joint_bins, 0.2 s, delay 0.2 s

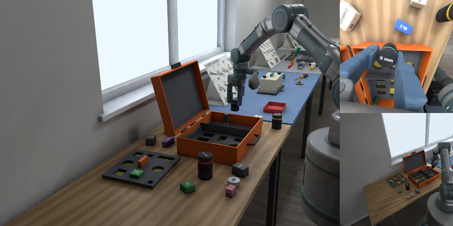R joints 31 53 73 0 53 -114, 619 -349 154, 2 -1 -100, -99 11 -2, 42. Torso joints 252. Base. Camera -122 1194 685, 58 -75 -32, -80 -60 -3

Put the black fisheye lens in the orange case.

124 111 164 128 110 132 91 128 128 128 128
